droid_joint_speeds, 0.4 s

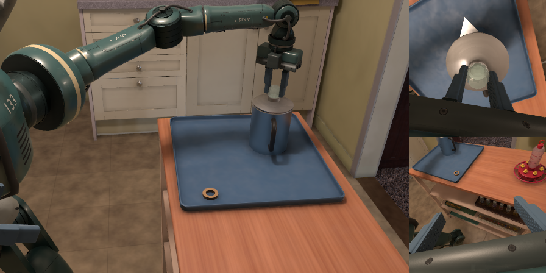R joints 54 58 -6 143 -73 79 10, 306 -127 312, 37 76 -53, 92 -39 7, 110. L joints -56 117 49 40 -72 95 56, 439 654 185, 1 -2 -100, 100 -9 1, 32. Torso joints 371. Camera 709 -419 705, -34 78 -53, 91 42 4

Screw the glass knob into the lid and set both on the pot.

[0.00, 0.00, 0.00, 0.00, 0.00, 0.00, 0.00, 0.00, 0.00, 0.00, 0.00, 0.00, 0.00, 0.00, 0.00, 0.56, 0.000]
